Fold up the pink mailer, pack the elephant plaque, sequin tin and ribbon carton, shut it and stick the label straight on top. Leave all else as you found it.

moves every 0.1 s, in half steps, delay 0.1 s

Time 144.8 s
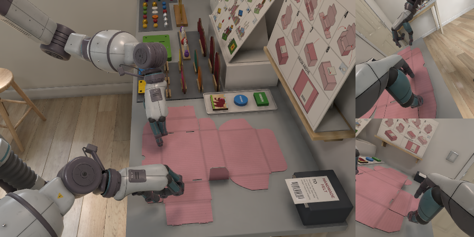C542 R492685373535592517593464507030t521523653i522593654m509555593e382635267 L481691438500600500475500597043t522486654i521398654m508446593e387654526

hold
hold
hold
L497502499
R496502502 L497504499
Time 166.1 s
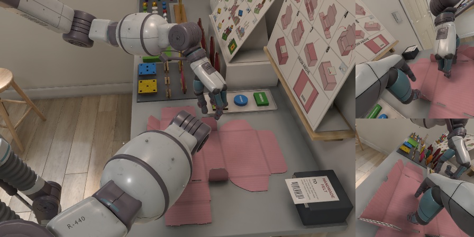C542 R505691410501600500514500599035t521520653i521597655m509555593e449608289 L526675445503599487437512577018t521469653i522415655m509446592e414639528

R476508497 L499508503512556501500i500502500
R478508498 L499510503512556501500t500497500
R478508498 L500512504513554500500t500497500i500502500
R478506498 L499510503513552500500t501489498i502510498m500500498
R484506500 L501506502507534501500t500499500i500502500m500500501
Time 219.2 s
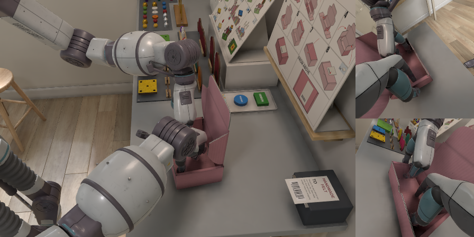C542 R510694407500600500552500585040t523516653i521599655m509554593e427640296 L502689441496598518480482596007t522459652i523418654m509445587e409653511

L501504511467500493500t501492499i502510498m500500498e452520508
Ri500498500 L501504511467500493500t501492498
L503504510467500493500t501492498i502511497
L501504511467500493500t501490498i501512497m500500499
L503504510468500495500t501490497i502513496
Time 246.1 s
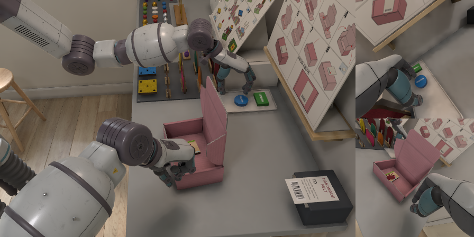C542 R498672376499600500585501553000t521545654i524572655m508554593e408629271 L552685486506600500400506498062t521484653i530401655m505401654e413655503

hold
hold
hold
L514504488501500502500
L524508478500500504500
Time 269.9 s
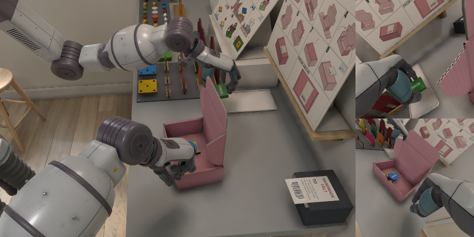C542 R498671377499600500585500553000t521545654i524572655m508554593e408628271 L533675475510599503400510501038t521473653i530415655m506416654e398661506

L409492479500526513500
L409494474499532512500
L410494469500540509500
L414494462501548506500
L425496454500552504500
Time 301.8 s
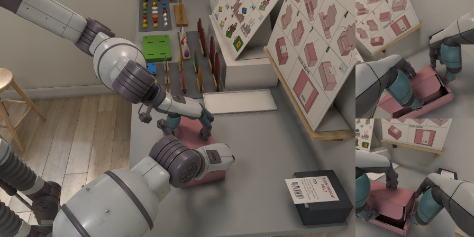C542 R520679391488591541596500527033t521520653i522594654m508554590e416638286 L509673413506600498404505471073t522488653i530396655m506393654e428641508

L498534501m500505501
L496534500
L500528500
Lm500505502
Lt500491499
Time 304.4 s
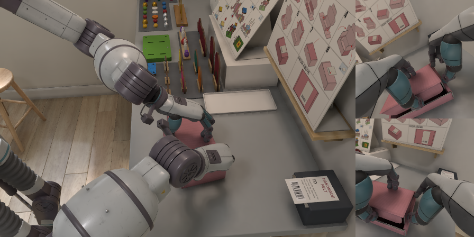C542 R520679391488591541596500527033t521520653i522594654m508554590e416638286 L508674413507600498404506472079t521492653i530392655m506393654e427642508

L503532501
L504530503500500504500
L504528503498500508500m500499502
L506528503t500494500
L506530503497500511500m500500503
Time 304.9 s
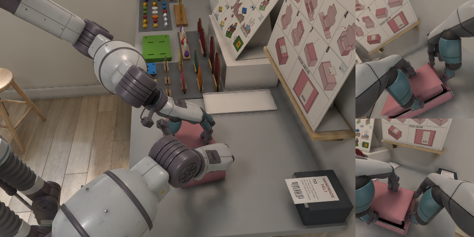C542 R520679391488591541596500527033t521521653i522595655m508554590e416638286 L508677413507600499404506472081t521494653i530392655m506392652e426643507

L505528504495500512500t500492500m500499504
hold
Lt501490500
Lt501489500m499500504
Lt501488500m499500504
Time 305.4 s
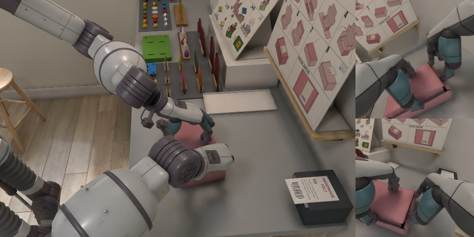C542 R520679391488591541596500527033t521521653i522595655m508554590e416638286 L508677413506600499404506472083t521496653i530392655m506391653e426643507

Lt501487501
Lt501488501i500499500m500500503
R497536506 L497522504497500511500m500500503
R497540506498502501500 L487522500499502510500i500497500m500499503
R497542506 L479520500500504509500t501492500i500498500
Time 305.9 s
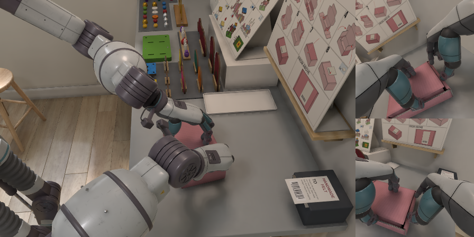C542 R520679391488590541596500527033t522521653i522595655m508554590e416638286 L507678412505600500404505473078t522489654i530392655m506390656e426644507

R494546506 L474516498502504508500t500498500m499500500e495502507
R494546506498502501500 L471516497501504506500t499503500
L470516496500504504500t499507500m499507499
R492546507 L472516495499504503500t499508499m500508499
R492546507496502502500 L471514493499504503500t500507499m500509499
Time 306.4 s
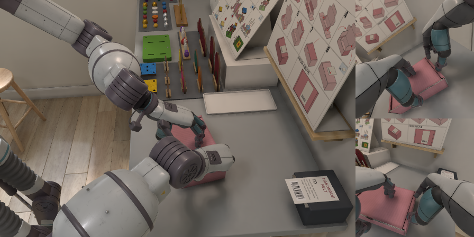C542 R520679391488590541596500527033t523520653i522594654m508554590e416638285 L500679412505600502403506477081t522489654i530390655m505384656e424645509

L474516494499504503500m500509499
L474516494497504504500t500502500
L477520494498504505500m501507500
L479524495498504508500m501507500e492502507
L486524496
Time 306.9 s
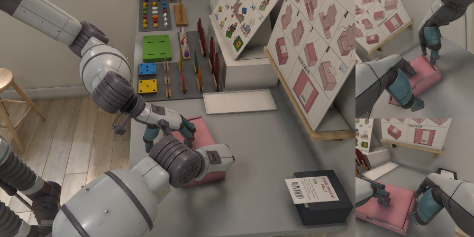C542 R520679391488591541596500526033t523520653i523594654m508554590e416638286 L493680410507600502402508480086t521494653i530390655m505386654e421646511

Lm501512501
L496524497499500510500m501513501
Lm501514501
Li500502500m501515501
Lm501516501
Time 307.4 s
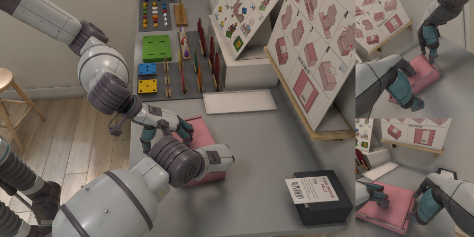C542 R520679391488590541596500526033t523521653i523594654m508554590e416638286 L492680410508600502402508480087t521494653i530389654m505384654e421646511

L497522499t500499500m501510501
R496534505 L497506506496498514500t500497500i500504500m501507501
R497520504 L498488517497494515500t500496500i500504500
R501504502 L503470526496494514500t500495500i500505500m500506500
R504490500497502499500 L506456528497496511500t500496500i500504500m499504500
R519474497495502491500 L508462536499508507500t500496500i500505500m500505500
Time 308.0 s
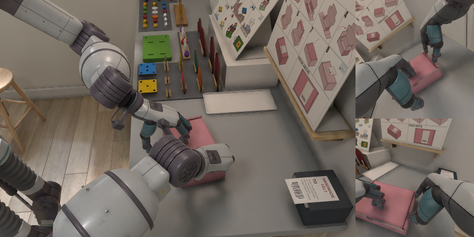C542 R520678391488591540597501526032t521521653i522593654m508554590e416639285 L492675414502600500403502477077t522490653i530394654m506391654e422645513

R530466493491502484500t500501500 L510476547500524504500t500496500i500504500m500505500e494456565
R540470490488502477500m500500503 L513488559500538504500t500496500i500505500m500505500e484446588
R549474490485502472500t500504500i500497500 L519492565499546503500t500496500i500504500m500505500e475440597
R552478488486504469500t500505500i500496500 L520496562499552503500t500496500i500505500m500505500
R554484482487508468500i500496500 L521498557499554503500t500496500m500505500
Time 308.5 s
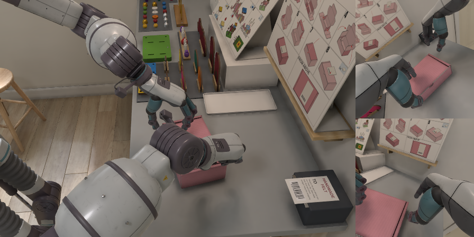C542 R532668388508595531595484525028t521524653i522591654m509554593e419637287 L496668428500600501400499507064t522484653i530401654m506399655e419630534

R550494475489512467500t500504500i501496500 L522502545500552504500t499500500i500501500m500501500
R550504471491514466500t500501500i500499500m500500499 L523504538500552504500t499500500i500501500
R552512470492518464500 L525506530500552504500t500499500m500502500
R554520466492520464500t500501500i500499500m500501500 L527508524500552504500t500499500m500501500
R553522467493520463500t500501500i500499500 L527510520500552504500m500501500
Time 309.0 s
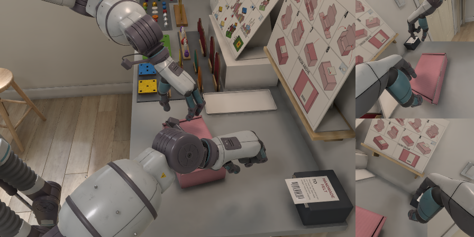C542 R546665382537591521590460518023t521527653i522588655m509554592e416643292 L501667437498600504413496549059t521482653i530404654m506402655e417619545

R553522464493522463500m500500499 L527510520501552506500t500498500m500501500
R550524466494522464500t500502500i500499500m500500501 L524508519503550505500t500499500e527464504
R545524469494520467500t500501500m500499500 L523506517502546504500
R530522479495514478500i500501500m500500501 L516506512501530502500t500499500
R514516492497506490500t500501500i500499500 L506508506499512503500
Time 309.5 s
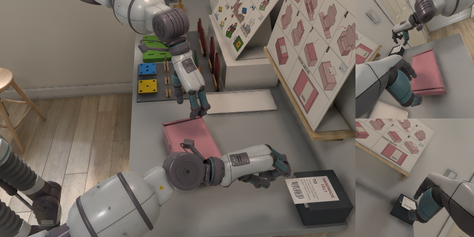C542 R563669372567574507573432505021t522529653i522587655m509554593e406661314 L509667443497600507447493584057t521481653i530404654m506404655e424609547

R504510498m500500499
Ri500499500m500500498
Ri500499500m500500501
Rm500500501
L500504500
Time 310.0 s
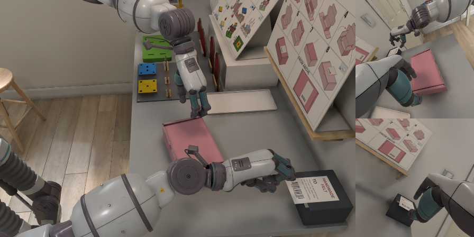C542 R564670371569572505572430505020t522530653i523586655m509554592e406662316 L509668443496600507449492586056t521480653i530404654m506404655e424609547

hold
R499504498
R498506496 L499504498
hold
hold
hold
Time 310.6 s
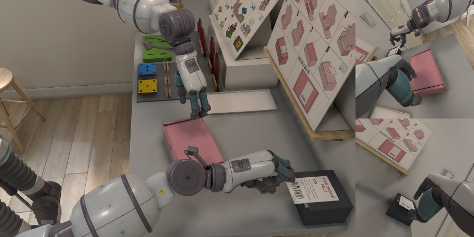C542 R564670371569572505572430505020t522530653i523586655m509554593e405662316 L509668443496600507449492586056t521480653i530404654m506404655e424609547

R515514503499500498500
R530526504e516502521
R535530506501498497500
R532528505t500502500i500499500
R527524504t500501500 L500502500
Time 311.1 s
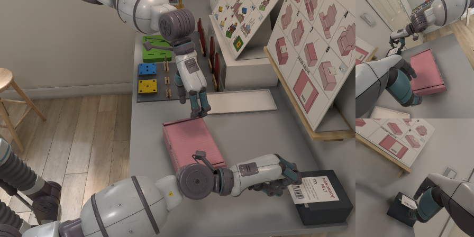C542 R571676372571571506570429505019t522530653i523586655m509554593e409663321 L509668443496600507449492586056t521480653i530404654m506404655e424609547

R519520501t500501500m500500499
R514516501t500503500i500498500m499500500
R512514501t500501500i500499500m499500500
Rt500501500m500500499
R502504499t499502500i500498500m500500501
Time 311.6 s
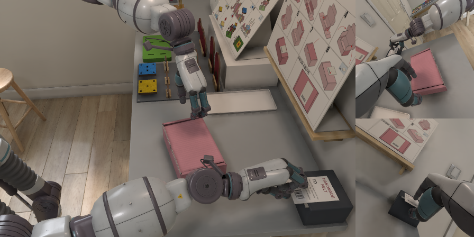C542 R575679373571571506570429505016t522532653i523584655m508554592e412663325 L509668443496600507449492586056t521480653i530404654m506404655e424609547

R500500500t500501500i500499500m501500500
Rt500501500m500500499
Ri500498500m500500501
Rt500501500i500499500m500501500
R500500500m500500501
R500498500
hold
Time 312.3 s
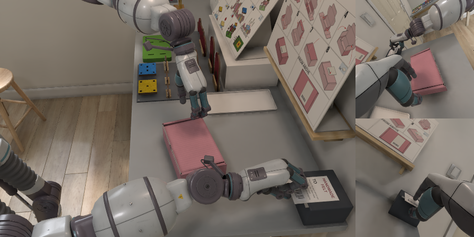C542 R575679372571571506570429505013t522534653i523583655m509554593e412663325 L509669443496600507449492586056t521480653i530404654m506404655e424609547

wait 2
Rt500503500i500497500
Rt499505500i500496500
Ri500496500
Rt500505500i501495500
Rt500505500i500495500
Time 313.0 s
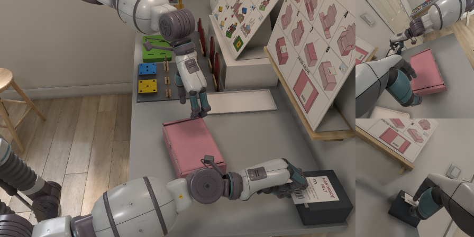C542 R575679372571571506570429505006t521539653i523578655m509554593e412663325 L509669443496600507449492586056t521480653i530404654m506404655e424609547

Rt500505500i500495500
Rt500505500i501495500
Rt500505500i501495500
Rt500505500i500499500
Rt500506500
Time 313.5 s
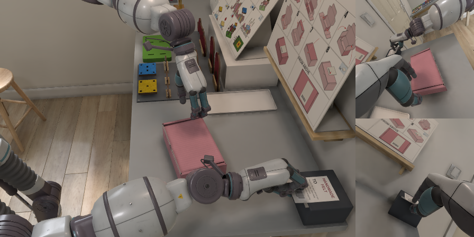C542 R575679372571571506570429505000t521545654i524573655m509554593e412663325 L509669443496600507449492586056t521480653i530404654m506404655e424609547

Rt500502499i500497499
Rt501504498i501492498m500500499
Rt501507497i502488497m500499496
Rt501508497
Rm500500496e504494491
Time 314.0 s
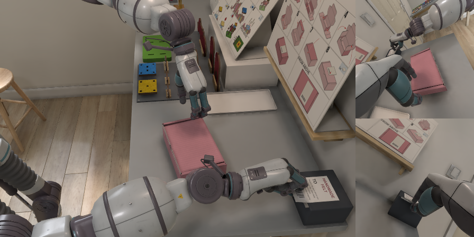C542 R575678372571570506570429505000t522549653i524571655m509554590e412663325 L509669443496600507449492586056t521480653i530404654m506404655e424609547

Rm500500496e511486474
Rm500500496e516480462
R501506502m500500496e517476456
R501504502m500500496e519474456
R500492500499500498500m500500496e513480466
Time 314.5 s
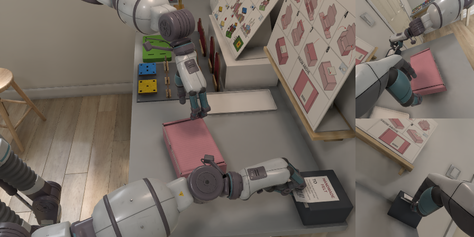C542 R575678372571570506570429505000t521550652i524571655m509554584e414659319 L509669443496600507449492586056t521480653i530404654m506404655e424609547

R498478501500500496500t501504499m500500496
R496462500501498493500t500504499i502490496m500501497
R490450499500498491500i501491497
R486440499501500488500t500505499i501494498m500502499
R484436500501500486500
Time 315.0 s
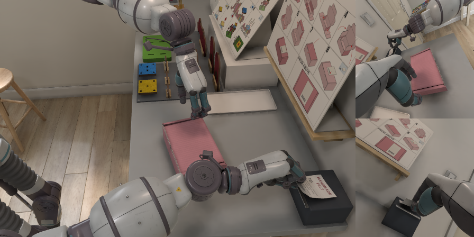C542 R574669372575566506565425506000t521550652i525566654m509555579e415657314 L509669443496600507449492586056t521480653i530404654m506404655e424609547

R478440505501500486500t501506498e477510499
R471448509501498486500
R458462518502498487500
R444476528501496488500
R431490540501494490500
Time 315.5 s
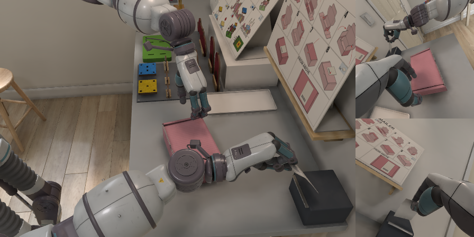C542 R566655375582556508556417505000t521551652i525567654m509556579e408660314 L509669443496600507449492586056t521480653i530404654m506404655e424609547

R423500546502494492500e436530516
R418508554501494493500e432530521
R417510552501492493500e426530526
R415510553502492495500
R415512553502492495500
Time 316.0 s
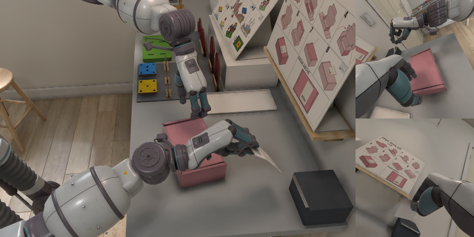C542 R544655388585550514550413508000t521551652i525567654m509556579e391668319 L509669443496600507449492586056t521480653i530404654m506404655e424609547

R415512553501492493500
R416512555501492493500e416522546
R416510555502492495500
R417510552502492495500e416512543
R417512552502492495500e422508533
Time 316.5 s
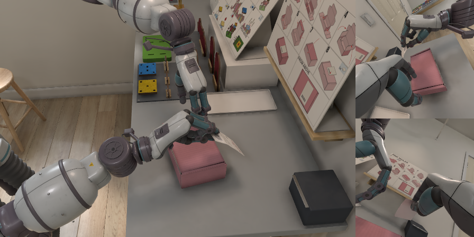C542 R521657403587545521544411510000t521551652i525567654m509556579e368674329 L509669443496600507449492586056t521480653i530404654m506404655e424609547

R421508552501492493500e441500505
R447506536502494495500
R477502517501496497500
hold
R501502502
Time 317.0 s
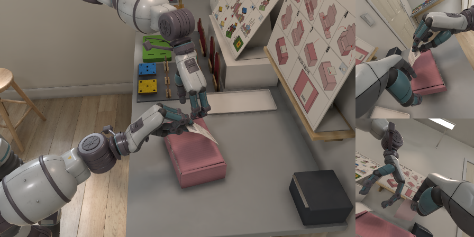C542 R507659413587542525540409512000t521551652i525567654m509556579e355675333 L509669443496600507449492586056t521480653i530404654m506404655e424609547

hold
hold
R500510500514506504500e503500501
R499522503524512507500e505502504
R499528503524514507500e501504511
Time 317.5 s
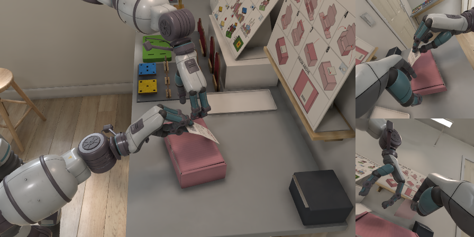C542 R507661413587542525543410502000t521551652i525567654m509556579e356675333 L509669443496600507449492586056t521480653i530404654m506404655e424609547

R499526503518510504500e496504518
R499522503508506502500e496502514 L502498499
R498520501t502506499e497500504 L503500496
R495518498499500503500e495498498 L501506490
R494514497500500504500e490498499 L504508486
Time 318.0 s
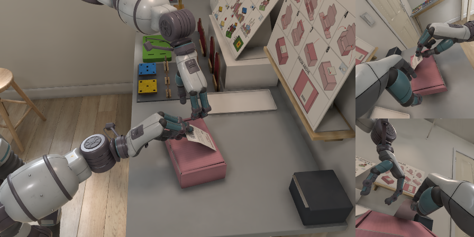C542 R506667413587542524545411493000t522551652i525567654m509556579e355675335 L509669442496600507449492586056t521480653i530404654m506404655e424610546

R492512498 L505508484
R492512498499500503500 L505508484
R492514498498500505500e492500498 L507508480
R495512498498500508500e495500496 L509506475
R495514498497500511500e493500499 L508506468500502500500
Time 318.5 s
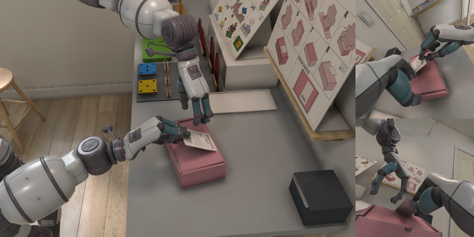C542 R504670413585546524549413493000t522551653i525567654m509556579e353675334 L511671438496600507449492586056t521480653i530404654m506404655e427611543

R495512496497500511500e489500506 L511504465
R495512498499500510500 L511506462
R496510500498500508500 L510508460
R498506501498500508500 L509506459
R498506501498500508500 L510508463
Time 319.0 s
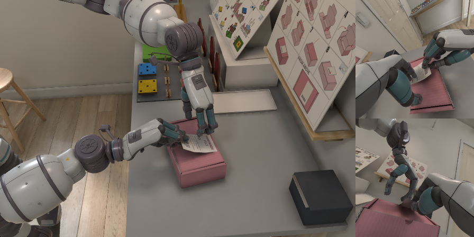C542 R503674412581554523556417495000t522551653i525567654m509556579e351675334 L513673428496600507450492586056t521480653i530404654m506404655e432614536

R500504500498500505500 L509510475
R500502500499500503500 L505512488
L500514496
L499516498
L500516500
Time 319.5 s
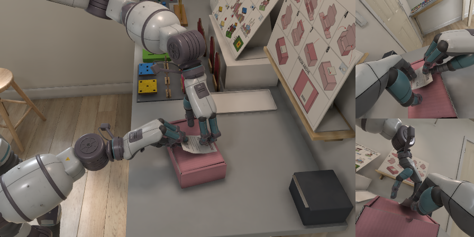C542 R503675412579557522559419496000t522551653i525567654m509556579e352675333 L515676423496600507450492586056t521480653i530404654m506404655e435616531

R502500499 L501516502
L501514502
L498516501i500499500
L498516501
L496518502i500498501
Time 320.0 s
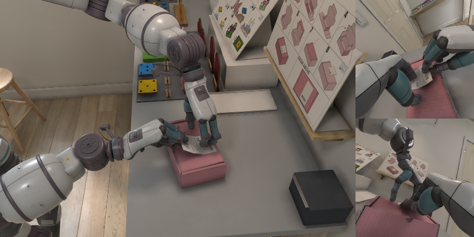C542 R503675412579557522559419496000t522551653i525567654m509556579e352675333 L515678423497600506450494586055t521480653i530406654m506404654e434618531

L497518504
L497520504i500497501
L499524503i501496501
Lm499498501
L497524504506500503500
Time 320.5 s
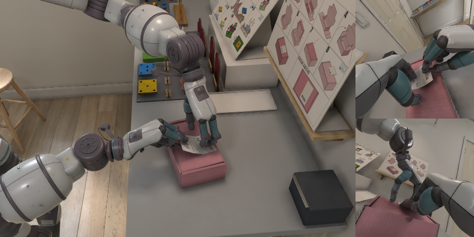C542 R502675412579557522559419496000t522551653i525567654m509556579e352675333 L515678423498600504450495586054t521480653i529406654m506405654e433618531

Li501495501
Li501494501m500497502
Lm500496502
Rt502505498i500495498 Li501493501
R503496501t501502499i500498499
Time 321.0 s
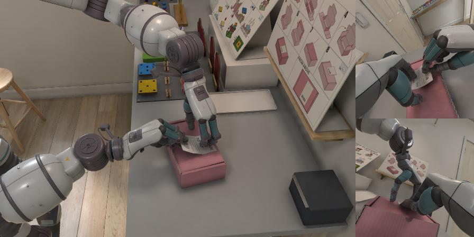C542 R502675412579557522559419496000t522551653i525567654m509556579e352675333 L515678423498600504449495586054t521480653i530406654m506405654e433618531

Rt500499500i500501500 Li501493501
R504496500 Lm500496502
Li501492501m499495502
R504496500t500499500i500501500
Rt500498500 Li501492501
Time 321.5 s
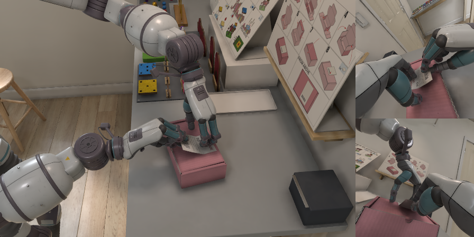C542 R503674412579557522559419496000t521550653i525568654m509556579e352675333 L515678423498600504449495586055t521480653i530405654m506405654e433618531

R502498499t501494500i500505500m500500501 Li501492501
Rt501496500i500502500m500500502 Li501491501
R499498498t501493500i499505501m500500502 Lm499495502
R496498497m500501504
R495498498t501493499i499505500m500499507 Li502491501
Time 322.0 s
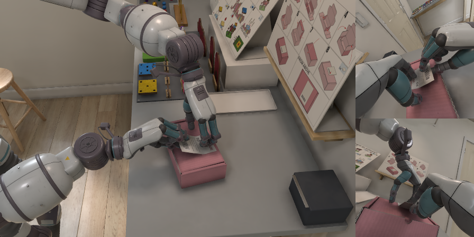C542 R503674412579557522559419496005t521540653i524574655m509556582e352675333 L515678423498600504449495586055t521480653i530405654m506404654e433618531

R493498499t501498499i499502500m500500505
R490498499t501497499i499503500m500500503 Li501490501
R490498499m500498505 Li501490501m500494502
R490498499m500498505
R487498498t502500500i500501500m500499504 Li500490501
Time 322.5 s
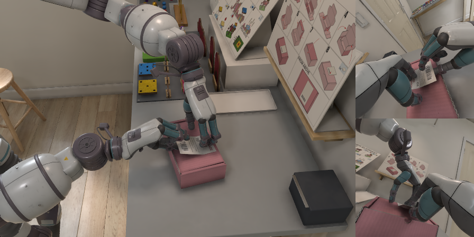C542 R502674412580556522559419496011t521535653i523578655m509554589e351675333 L515678423498600504450495586055t521480653i531404655m506404654e433618531

R487498498t502501500m500501502
R490498499i500501500
R490498499t501502500m500500501 Li499491500
R490498499t501502500 Lm499495502
Rt501502500 Li498491500
